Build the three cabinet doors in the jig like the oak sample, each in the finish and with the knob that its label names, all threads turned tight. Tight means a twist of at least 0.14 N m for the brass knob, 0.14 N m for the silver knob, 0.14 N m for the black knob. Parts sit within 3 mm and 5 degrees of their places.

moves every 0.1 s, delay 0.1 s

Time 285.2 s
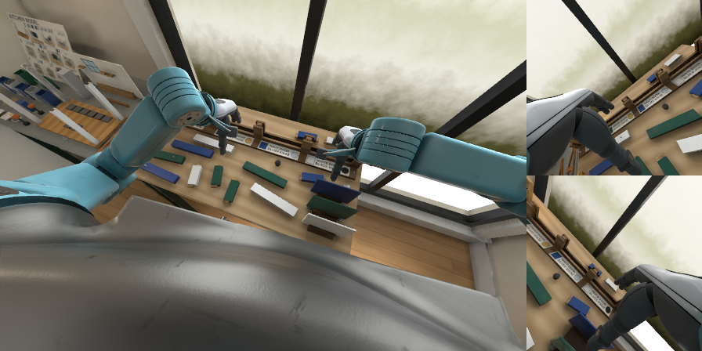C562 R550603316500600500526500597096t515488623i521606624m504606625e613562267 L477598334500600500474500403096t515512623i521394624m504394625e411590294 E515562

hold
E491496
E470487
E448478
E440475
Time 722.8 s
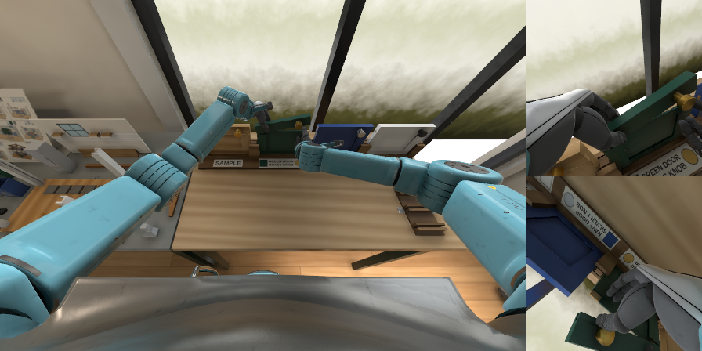C556 R537619375500500600506600500035t519518625i524569625m507569625e590574293 L504615385543591501501500400013t514467624i524440626m506439625e446578297 E500556

R494499501499499459500t488498500
R493500500499499471500t490501500i500494500m500495500
R492500501500499485500t491505501i500489500m500490500
Ri500497500m500495500 Lt506472489i497518492
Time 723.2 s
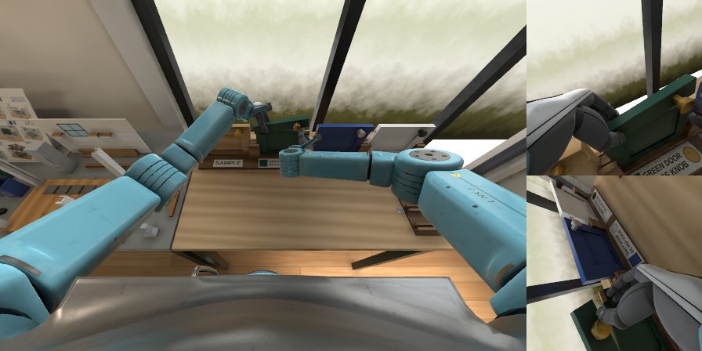C556 R538618375501499600557582500024t524529623i524568626m507568625e577573298 L503616384542591500501500400013t512467624i523440626m506439625e446578297 E500556

R493501501499499498500t492504499i499495498m500496498
Rt494516494i498488496m499489495
R495501500t496526486i497480493m499482492
Rt497523487i497482493m499483492
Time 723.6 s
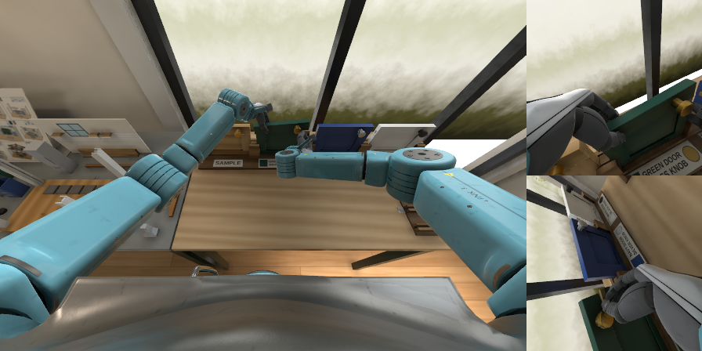C556 R537618375500499600561579501000t523546620i523559624m506560623e576573298 L504617384542591500501500400013t512467624i523439625m506439625e446578297 E500556

Rt498517491m499490496 Lt507472489m499511495
Rt498509496i497486495m499498500
Rt498503499i498489496m500504503
R500501500500500508500t497496502i499493498m501507504
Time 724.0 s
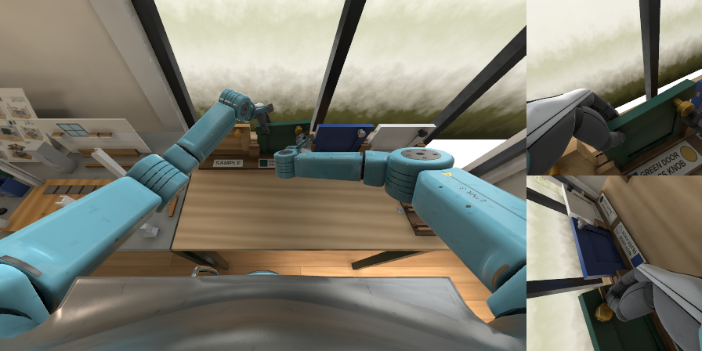C556 R536618375499500600561579501000t519553617i523558625m505545618e575573299 L505617384542591500500500400013t513467624i523440625m506439625e447578297 E500556

R500501500500500523500t496483507i500500501m501512507
R501500500500500534500m501510505
R501499500500500538500
R499499500500499530500t496488504
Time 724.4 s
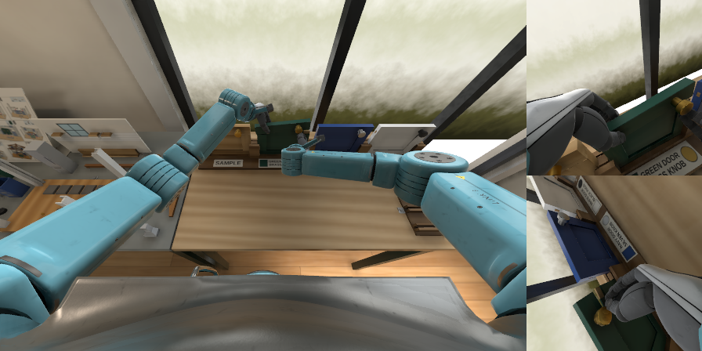C556 R536619375500500600537593500000t518545622i523558626m506556625e582573296 L505617384542591500500500400013t513467624i523439625m506439625e447578297 E500556

R499499501500499515500t497489502
Rt497489502
hold
Rt497491501
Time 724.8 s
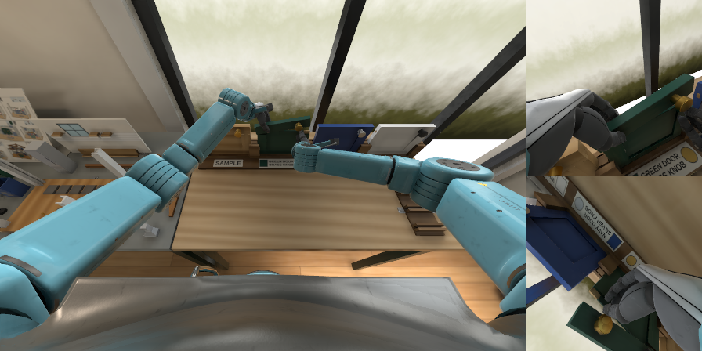C556 R536619375500500600510600500006t516537624i523558626m507558625e589574293 L505616384542591500500500400013t513467624i523439625m506439625e447578297 E500556

R500499500t497492501
R500499497
R500500494 Lt507472489
R500500490
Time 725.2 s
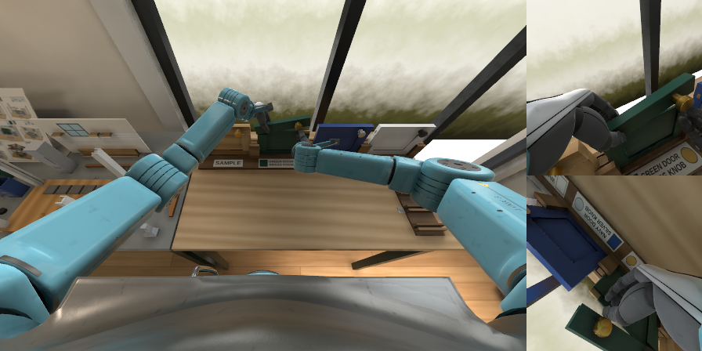C556 R536618375499499600510600501009t515534624i523558626m507558625e589574293 L505616384543590500500500400013t513467624i523440625m506439625e447578297 E500556

R500500488t498491501i500503499m500504500
R500500487t498485501i500509500m500509500
R501501488t500487500i500514500m500514500
R501501491500500497500t502494499m500511500
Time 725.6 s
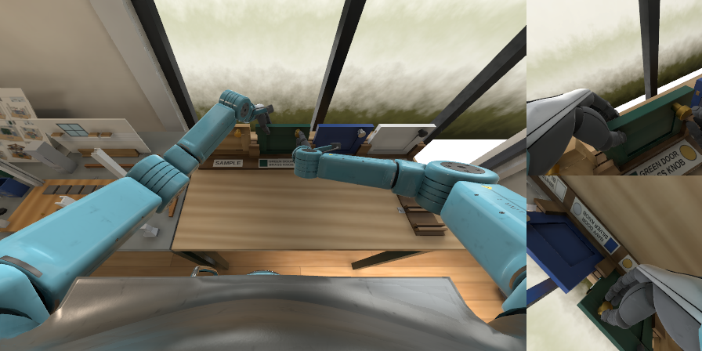C556 R536618370499499600510599501020t513526625i523561625m507562625e591575292 L505618383542591499500499400013t514468625i523440625m506439624e447578297 E500556

R500501495500500495500t502500499
R499501498500500494500
R500500498500500494500
R500500498500501494500
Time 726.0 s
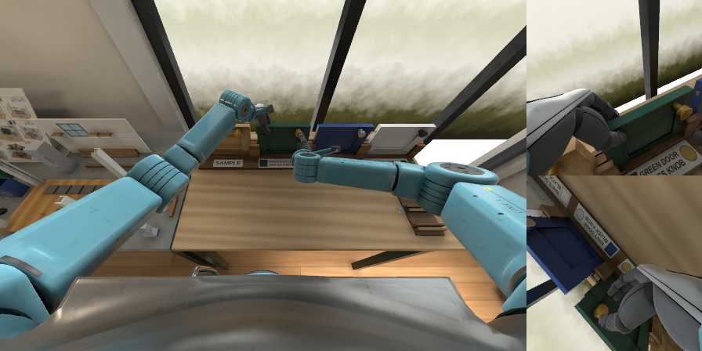C556 R536618367499499600516599501036t515521624i523572626m507572625e590575292 L505617384542591500500500400013t514468625i523440625m506439624e447578297 E500556

R500500498500501494500
R500500499500500494500
R500500499500500494500
R500500499500500494500
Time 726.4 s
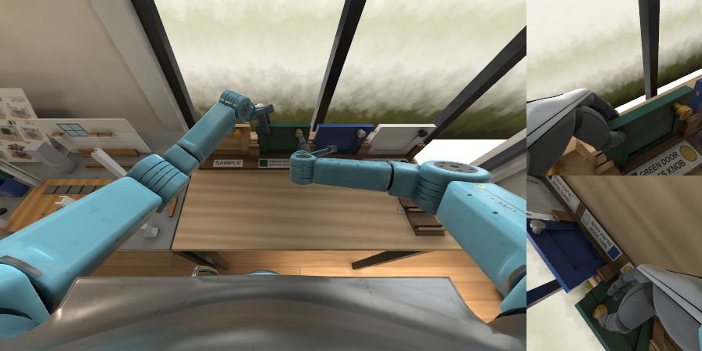C556 R536618366500500600524597501036t515521624i523572626m507573625e589575292 L505617384542591500500500400013t514468625i523440625m506439624e447578297 E500556

R500500499500500496500
R500500499500500498500
hold
hold
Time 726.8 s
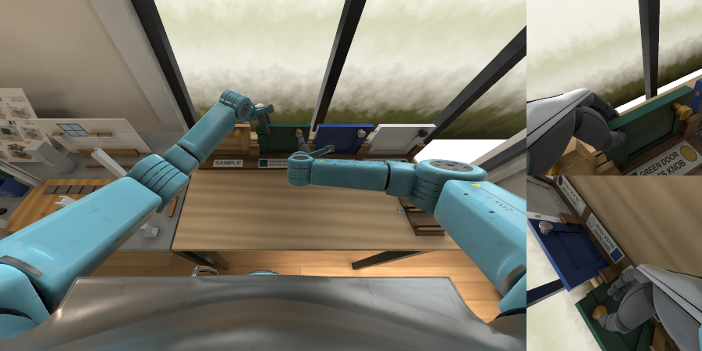C556 R536619366500500600530595501036t515521624i523572626m507573625e587575293 L505617384542591500500500400013t514468625i523440625m506439624e447578297 E500556

L501499500
L502499500
L503499500
Le498497502
L501500500
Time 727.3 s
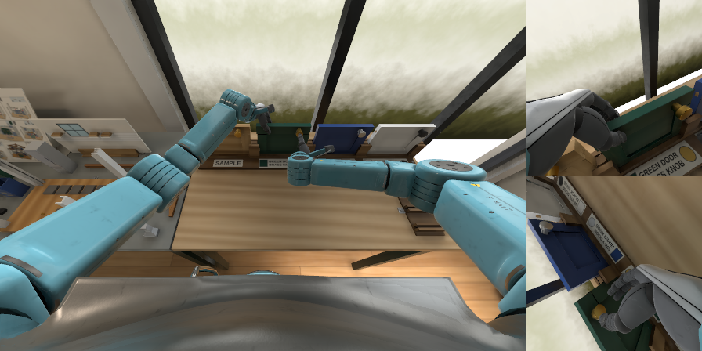C556 R536619366500500600530595501036t515521624i523572626m507573625e587575293 L506617384542591500500500400013t514468625i523440625m506439624e447578297 E500556

L500502500
hold
Le497499501
hold
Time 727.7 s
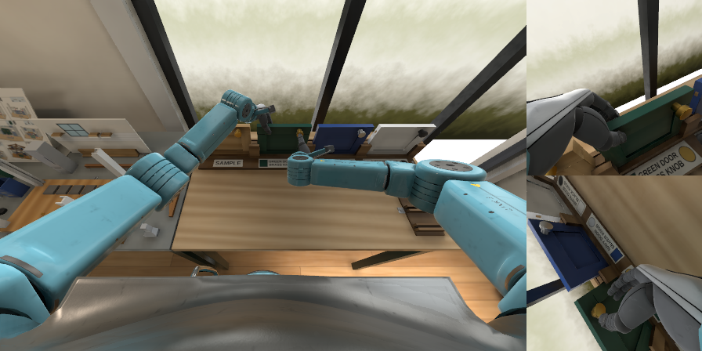C556 R536619366500500600530595501036t515521624i523572626m507573625e587575293 L506618384542591500500500400013t514468625i523440625m506439624e447577297 E500556

L499499500
hold
R500500503
R500500507
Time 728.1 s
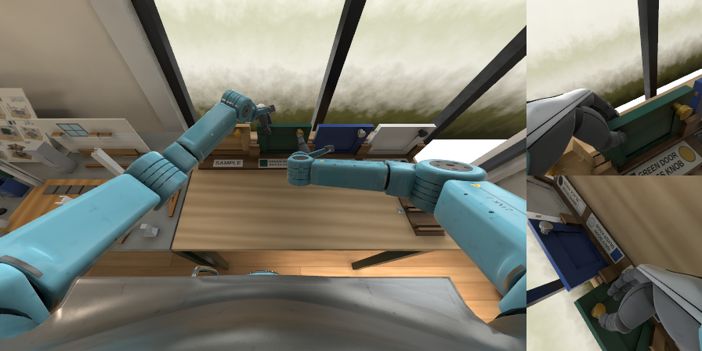C556 R536619366500500600530595500036t515521624i523572626m507573625e587575293 L506618384542591500500500400013t514468625i523440625m506439624e446577298 E500556

R500500512
R500500515
R499500516
R499500514
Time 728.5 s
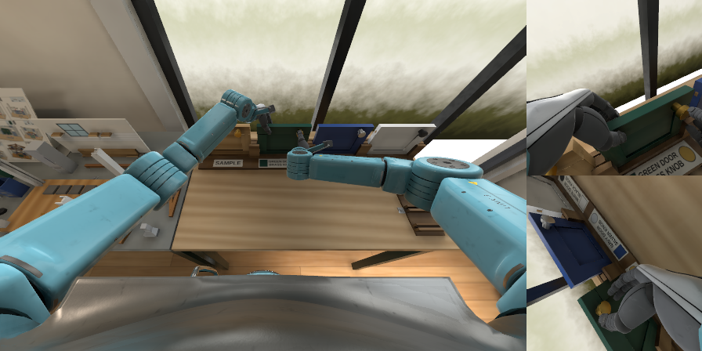C556 R536619371500500600530595501036t515521624i523572626m507573625e586575294 L506618384542591500500500400013t514468625i523440625m506439624e446577298 E500556

R500500511
R500500508
R500500505t500505500i500494500m500495500
Rt500511500i500488500m500489500
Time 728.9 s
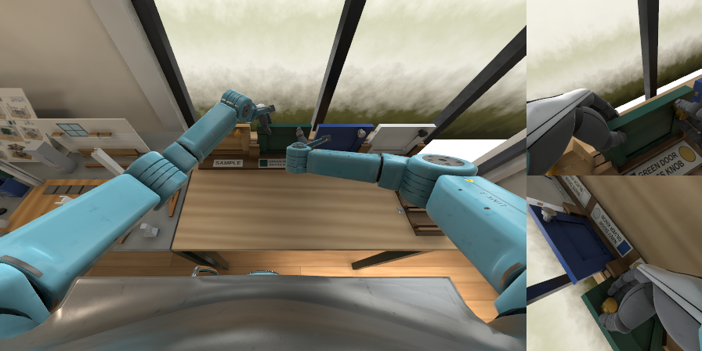C556 R536619376500500600530595501036t515521624i523572626m507572625e583574295 L506618384542591500500500400013t514468625i523440625m506439624e446577298 E500556

R500500500t500511500i500487500m500488500
Rt500510500i500493499m500493500
Rt500501499i500498499m500499499
Rt502517495i499491497m499493497 Lt505471488i498517493m500510496
Rt504531487i497483494m499486493
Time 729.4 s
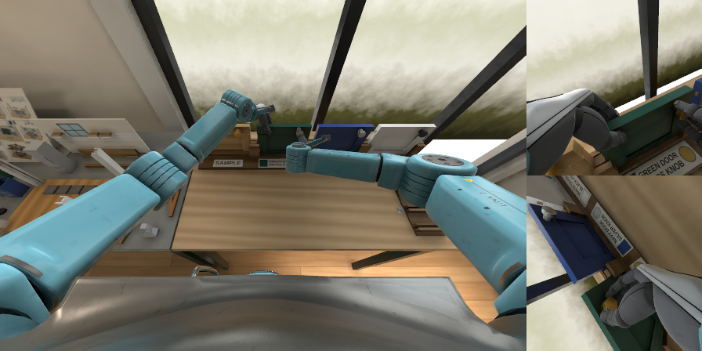C556 R536619376499500600530595501021t515527625i524563626m507564626e583574296 L506618384542591500500500400013t514468625i523440625m506439624e446577298 E500556

Rt505541480i496478491m499481490
R500500500500501507500
R500500500500500520500i497477491m499480491
R500500500499500529500
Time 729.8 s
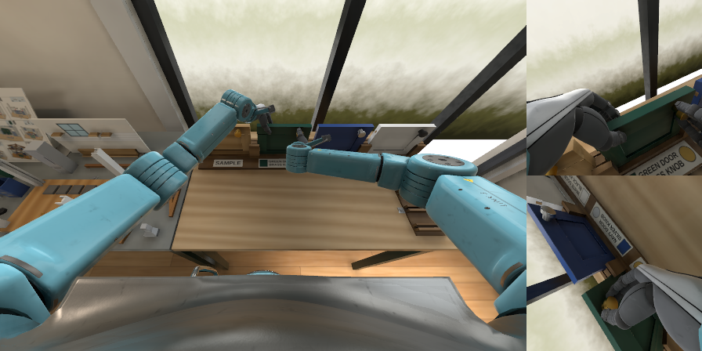C556 R536618376500499600527596501018t514530624i523563626m507563625e584574295 L506618384542591500500500400013t515468625i525440625m506439625e446577298 E500556

R500501500499500533500t507539481i496478491m497479490
R500500500500500526500t509539481i493482492
R500500500500499514500t512536484i494484494m496479490
R498500500500499504500t516533486i496484494m500481491
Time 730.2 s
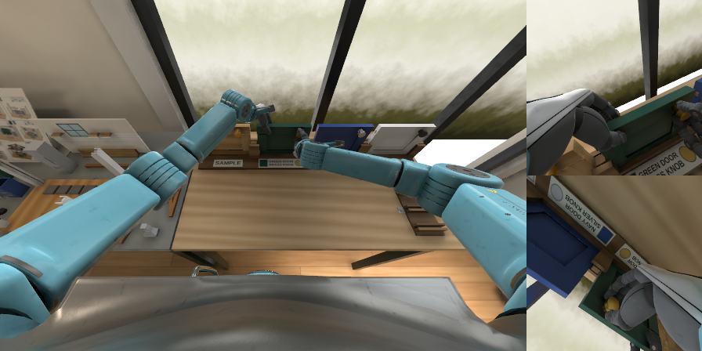C556 R536618376501500600486599500015t506531623i524559625m505564626e592576290 L506618384542591500500500400013t514468625i525440625m506439625e446577298 E500556

Rt518532486
R498501499t518531487
R498501499500500501500t518530488i497485494m500482491
R498501498500500506500 L501500500
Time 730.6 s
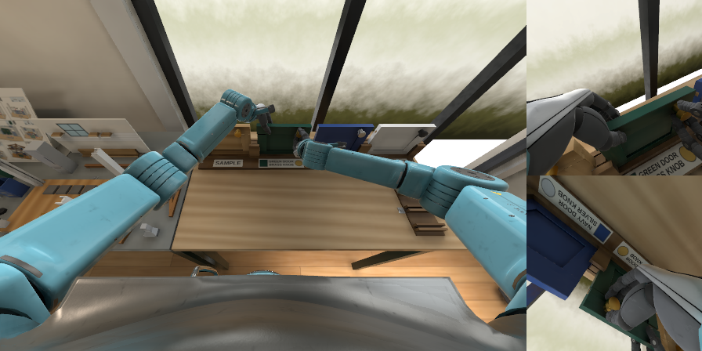C556 R536618376500499600483599501015t506532623i524560625m505564626e593576289 L506617384542591500500500400013t515467625i525440625m506439625e446577298 E500556

R498501497499499511500t519529488
R499501497499499514500
R499501497499500514500t520528489m500483492e509501494
R500502497499500510500i495484493
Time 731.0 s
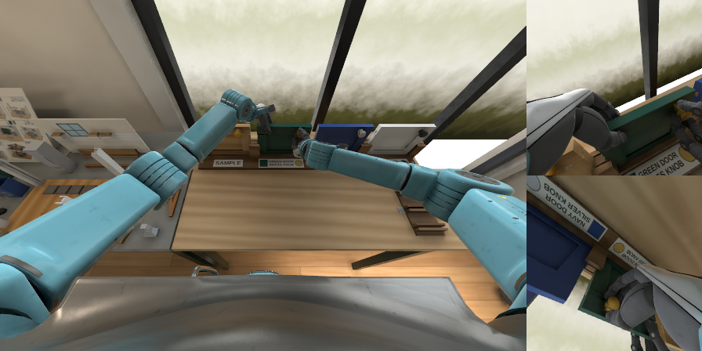C556 R536618376500499600471596501014t507532623i526560626m506563626e595577287 L506617383542591500500499400013t515468625i525440625m506439625e446577298 E500556

Rt520528488
Rt521528489
hold
Rt521529487i496481492m498485492
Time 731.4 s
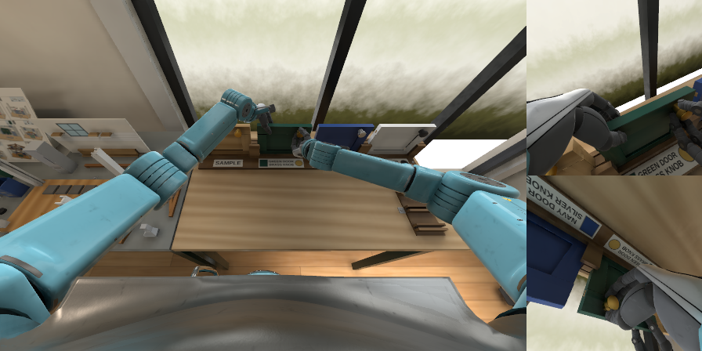C556 R536618376500499600463593501014t508532623i524561626m507562625e597577287 L506617383542591499500499400013t515468625i525440625m506439625e446577298 E500556

R500501495t506515495i498491497m499493497
R499500494500499499500t488498500i501501501m501502501
R498499494500499497500t482491502i502504501m501504501
R497499494500499496500t484492501i501505501m501503500
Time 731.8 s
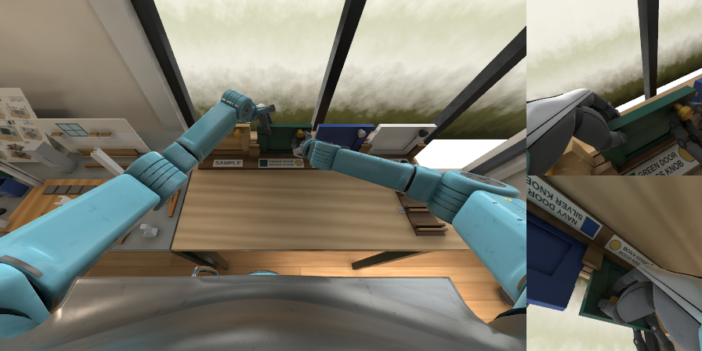C556 R537618376501500600463593501007t527538622i523559625m506560625e597577286 L506618383542591499500499400013t515468625i525441625m506440624e446577297 E500556

R496499496500499496500t491496499i501505500m500502499
R497501497500500496500t493499499i500504500m500501499 Lt506470488
R499501498500500496500t497494500i500509500m500507499
R500500499500500496500t501493501i500507500
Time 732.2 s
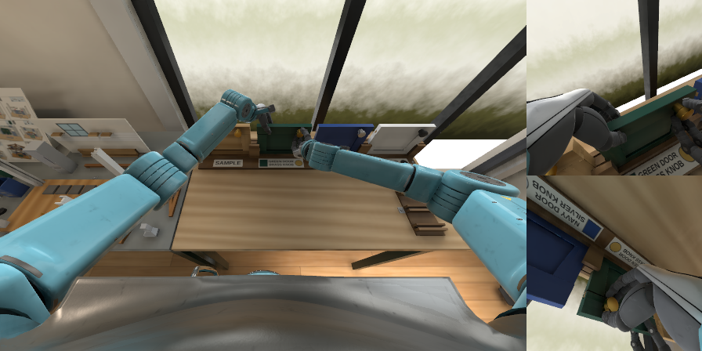C556 R536618375500500600467595500023t511527623i524565626m507566626e596577287 L506617384542591500500500400013t515468625i525440625m506440625e446577298 E500556

R500500495500500501500t504494501m500505500
R500500487500500511500t504498501
R501500481500500524500t503501500
R501500478500500536500t502501500i499500500m500499500
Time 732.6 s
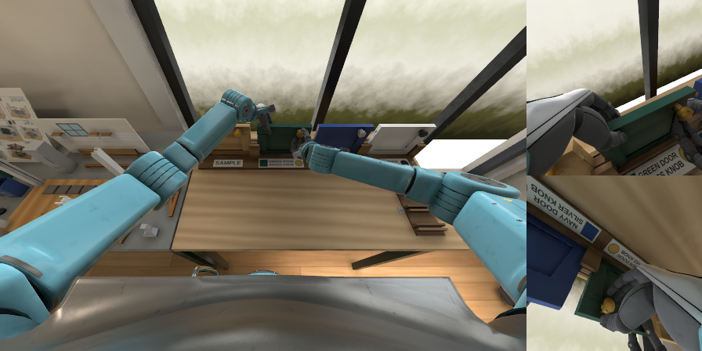C556 R536618373500500600464593500035t513521624i524572626m507572625e598577285 L506617384542591500500500400013t515468625i525440625m506440625e446577297 E500556

R500500479500500540500
R500500482500500536500
R500500488500500524500
R500500495501499511500
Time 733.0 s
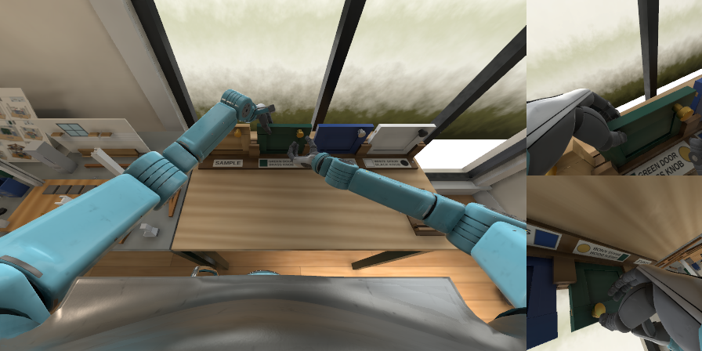C556 R536618364501500600422563500034t515522624i524572626m507571625e605585271 L506617384542591500500500400013t515468625i525440625m506440625e446577298 E500556

hold
R500500500500500500500
hold
Lt507470487
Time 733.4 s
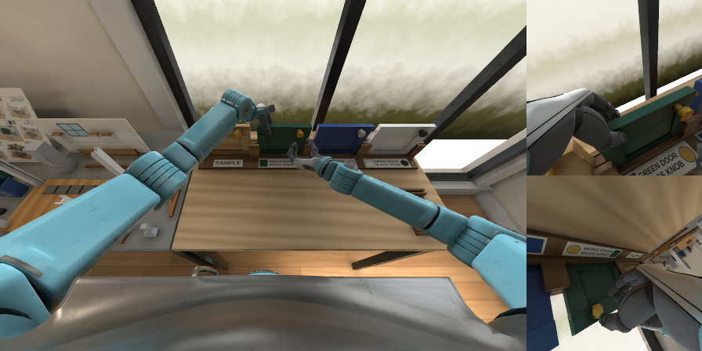C556 R536618363500500600416554500034t515522624i523572626m507571625e606588267 L506617384542591500500500400013t515468625i525440625m506440625e446577298 E500556

R501500500500501501500 L500500500t505477491i497513495m499507497
R504498499498503504500 Lt502492498i499504499m500502499
R508494496494506508500 Lt500501500i500499500m500499500
R517489493489512515500 Lt500501500i500499500m500499500
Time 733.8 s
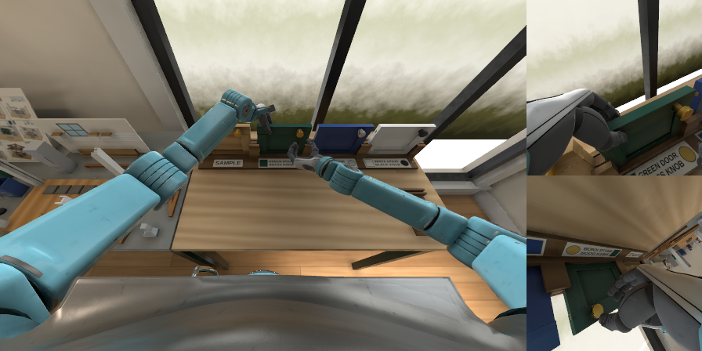C556 R536618363502501600415552501034t515522624i523572626m507571625e606588267 L506618384542591500500500400014t515468625i524440625m506439625e446577298 E500556

R523485490485517521500 Lt500502500i500498500m500498500
R527482489483520525500 Lt500502500i500498500m500498500
R529481489482521527500 L499499500t500505500i500495500m500495500
R530481490481521527500 L497496500t500504500
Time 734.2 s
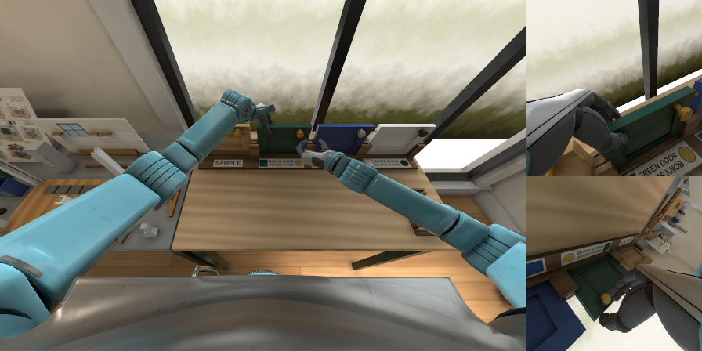C556 R546613359520524595405528513034t515522624i523572626m507571625e611586262 L506617384542591500500500400019t515471625i525437625m506437625e446577298 E500556

R531481490481521527500 L495490500t500502499i499497500m500498500
R531481490481521527500 L490482499
R532482490481521527500 L483476497501501501500
R532482490481521527500 L472477492502502503500t500499500
